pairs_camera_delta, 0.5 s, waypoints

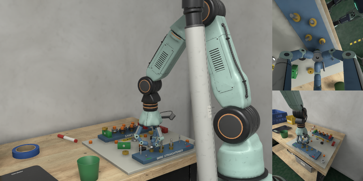R 62 223 1217, 3 98 19, -38 18 -90, 25, tips 0 -21 132, 18 9 132, -18 10 132. Base. Camera 509, -2 -98 -19

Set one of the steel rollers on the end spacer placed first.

position x=+0 y=+11 z=+2 grip=-15 thumb thumb_x=+0 thumb_y=+10 thumb_z=-6 index index_x=-15 index_y=-8 index_z=-10 middle middle_x=+12 middle_y=-10 middle_z=-10 | base forward=+0 left=+0 turn_left=+0.0
